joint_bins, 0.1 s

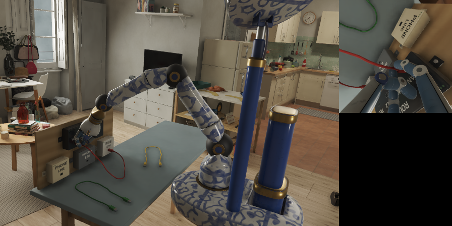R joints -14 32 6 91 -24 31 36, 659 159 181, 50 0 -87, 87 0 50, 16, tips 0 28 102, 10 -1 146, -10 -1 146. Torso joints 513. Base. Camera -214 1099 710, 41 -87 -27, -89 -44 8

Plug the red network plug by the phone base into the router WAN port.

129 130 129 124 129 130 126 30 128 128 127 127 130 128 129 130 128 128 128 128 128
